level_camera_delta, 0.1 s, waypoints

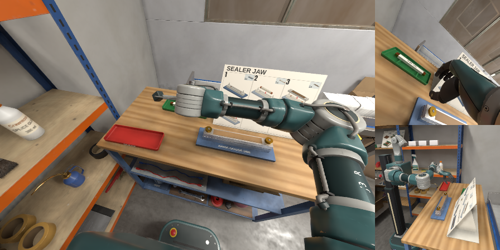R 36 345 408, 11 95 30, 23 -32 92, 44, tips 15 18 125, 21 76 125, 4 77 125, -12 77 122, -27 79 109. Base. Camera 520, 0 75 66, 100 0 0

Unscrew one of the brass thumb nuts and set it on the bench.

R525514487491542508499t500500499i500500500r500500500l499501500 B500500500
